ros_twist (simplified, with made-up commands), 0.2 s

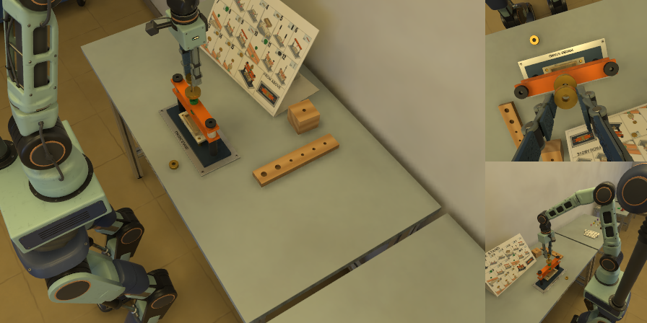R 435 98 251, 0 0 -100, 0 100 0, 34. Base. Camera 70 -792 1168, 29 51 -81, 86 -51 -1

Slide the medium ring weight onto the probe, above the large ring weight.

twist: {linear: {x: -0.008, y: 0.001, z: -0.027}, angular: {x: 0.00, y: 0.00, z: 0.00}}
gripper: {position: 0.026}
cmd_vel: {linear: {x: 0.000, y: 0.000}, angular: {z: 0.00}}
